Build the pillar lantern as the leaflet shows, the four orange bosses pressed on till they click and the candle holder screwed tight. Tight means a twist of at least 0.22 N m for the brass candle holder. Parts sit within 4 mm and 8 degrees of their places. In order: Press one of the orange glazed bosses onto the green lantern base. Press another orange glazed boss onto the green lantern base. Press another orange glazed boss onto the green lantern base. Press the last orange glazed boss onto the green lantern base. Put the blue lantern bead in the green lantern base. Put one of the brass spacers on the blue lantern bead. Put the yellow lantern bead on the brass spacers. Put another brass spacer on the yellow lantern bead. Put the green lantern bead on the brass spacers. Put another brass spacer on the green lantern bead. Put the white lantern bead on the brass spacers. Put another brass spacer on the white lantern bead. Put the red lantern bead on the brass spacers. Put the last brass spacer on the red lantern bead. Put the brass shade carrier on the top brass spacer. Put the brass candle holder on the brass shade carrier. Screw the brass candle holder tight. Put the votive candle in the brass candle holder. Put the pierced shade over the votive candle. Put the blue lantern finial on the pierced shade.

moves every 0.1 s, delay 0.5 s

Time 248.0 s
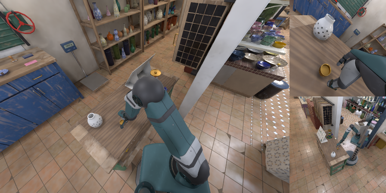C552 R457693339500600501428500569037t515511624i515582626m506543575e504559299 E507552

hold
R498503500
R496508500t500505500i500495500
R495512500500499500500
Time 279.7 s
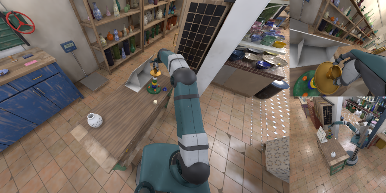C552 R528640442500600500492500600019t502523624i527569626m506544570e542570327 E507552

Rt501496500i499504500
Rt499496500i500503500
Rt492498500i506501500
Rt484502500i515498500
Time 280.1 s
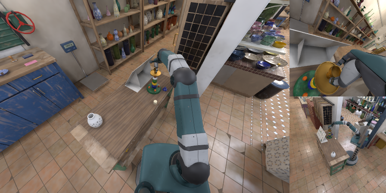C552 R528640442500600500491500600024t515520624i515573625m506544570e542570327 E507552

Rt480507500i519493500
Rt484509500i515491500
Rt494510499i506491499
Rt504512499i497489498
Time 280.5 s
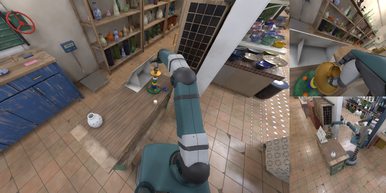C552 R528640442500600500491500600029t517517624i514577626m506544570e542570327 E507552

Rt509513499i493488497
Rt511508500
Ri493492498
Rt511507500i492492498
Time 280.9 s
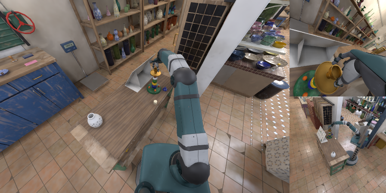C552 R528640442500600500491500600016t494525625i535568625m506544570e542570327 E507552

Rt512507499i491493497
Rt514508498i491493497
Rt515509498i491492497
Rt514510498i491491498
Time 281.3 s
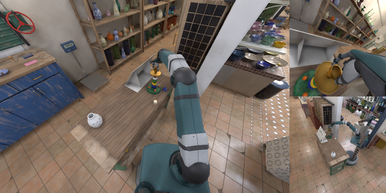C552 R528640442500600500492500600013t497527624i533565625m506544570e542570327 E507552

Rt513512498i493489498
Rt511513497i495488498
Rt505500500i496500500
Rt503497500i498503500
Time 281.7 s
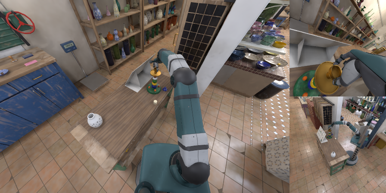C552 R528641442500600500491500600021t506522624i524571625m506544570e542570327 E507552

Rt501496500i499504500
Rt496497500i504502500
Rt487500500i512499500
Rt480505500i518495500
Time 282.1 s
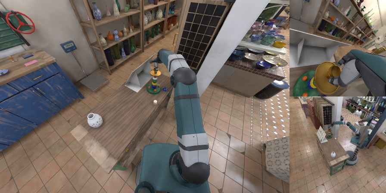C552 R528640442500600500491500600024t516520625i514574626m506544570e542570327 E507552

Rt481508499i517492499
Rt490509499i509491499
Rt501511500i501490499
Rt508513500i495488498
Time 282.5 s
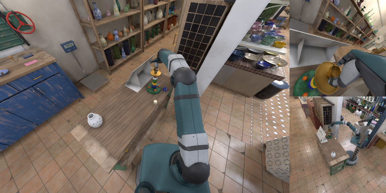C552 R528640442500600500491500600029t515516625i516577626m506544570e542570327 E507552

Rt509513500i493489498
Rt510508500i493491498
Rt511507500i493492498
Rt513507499i492492497
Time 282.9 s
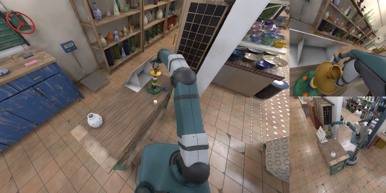C552 R528640442500600500492500600014t495526624i535566625m506544570e542570327 E507552

Rt513508498i491493497
Rt514509498i490492497
Rt514510498i490491498
Rt514511497i492490497
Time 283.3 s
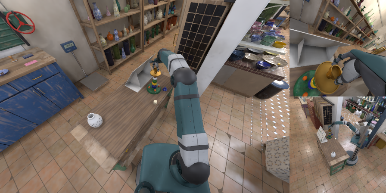C552 R528640442500600500492500600015t498526625i532566626m506544570e542570327 E507552

Rt511513497i494489497
Rt509513497
Rt503498500i498502500
Rt501495500i499505501
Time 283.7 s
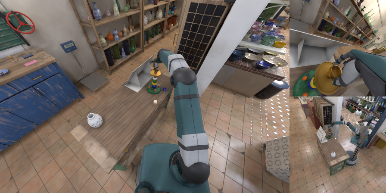C552 R528640442500600500491500600021t506521625i523571626m506544570e542570327 E507552

Rt498496500i501504500
Rt491498500i508501500
Rt483503500i516497500
Rt480508500i519493500
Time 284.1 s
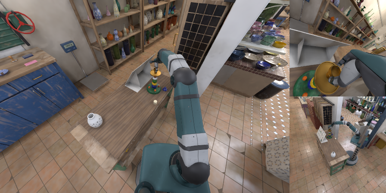C552 R528641442500600500491500600023t517520624i514573625m506544570e542570327 E507552

Rt486509500i514491500
Rt496511499i504490499
Rt506513499i496488498
Rt509513499i493488497
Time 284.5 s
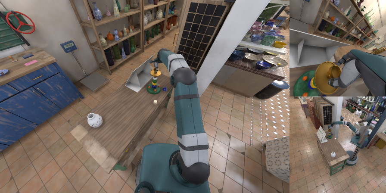C552 R528640442500600500491500600029t508517625i523576626m506544570e542570327 E507552

Rt510508500i493491498
Rt511508500i493492498
Rt512508500i492492498
Rt513508499i492493497
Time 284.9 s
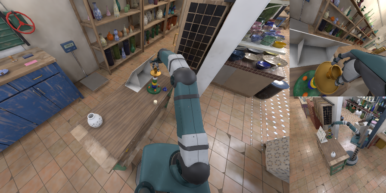C552 R528640442500600500492500600013t496527624i535565625m506544570e542570327 E507552

Rt514509498i491492497
Rt514510498i490491497
Rt514511497i491490497
Rt512512497i492489497
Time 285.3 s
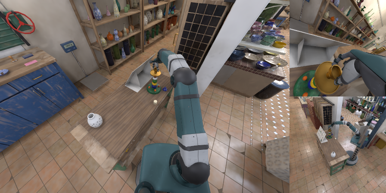C552 R528640442500600500491500600016t499525625i531567626m506544570e542570327 E507552

Rt510513497i496488498
Rt504500500i497501500
Rt502497500i499504500
R500500500t501496500i499504500
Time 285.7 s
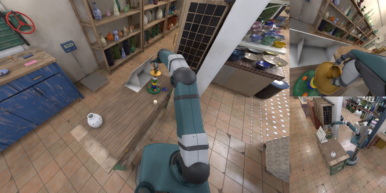C552 R528641442500600500491500600023t510520625i520572626m506544570e542570327 E507552

Rt495497500i505502500
Rt486501500i514499500
Rt480506500i519494500
Rt482509500i517492500
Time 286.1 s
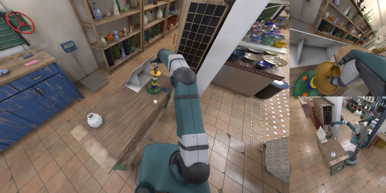C552 R528640442500600500491500600025t517519625i514574626m506544570e542570327 E507552

Rt491510499i507491499
Rt502511500i498489499
Rt508513500i493487498
Rt511509500i493490498
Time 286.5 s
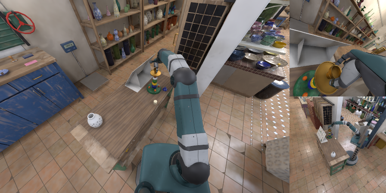C552 R528641442500600500491500600027t504518625i528575626m506544570e542570327 E507552

Rt511508500
Rt512508499i493492497
Rt512508499i492492497
Rt514508499i491492497
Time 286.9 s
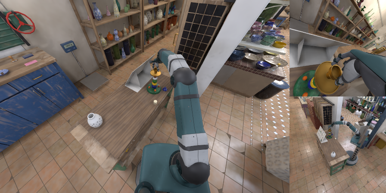C552 R528641442500600500492500600013t495527624i534566625m506544570e542570327 E507552

Rt515509498i490492497
Rt515510498i490491497
Rt514512497i492489497
Rt511513497i494488498
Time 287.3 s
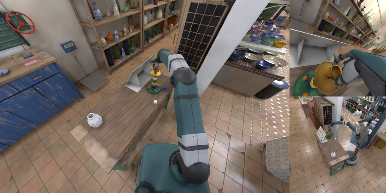C552 R528641442500600500492500600016t499525624i531567626m506544570e542570327 E507552

Rt505501499i496500500
Rt503498500i498502500
Rt501496500i499504500
Rt498497500i502503500
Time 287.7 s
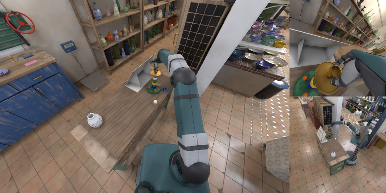C552 R528641442500600500491500600024t511520625i519572626m506544570e542570327 E507552

Rt489500500i510500500
Rt481504500i517496500
Rt480508500i518492500
Rt488509500i512491500
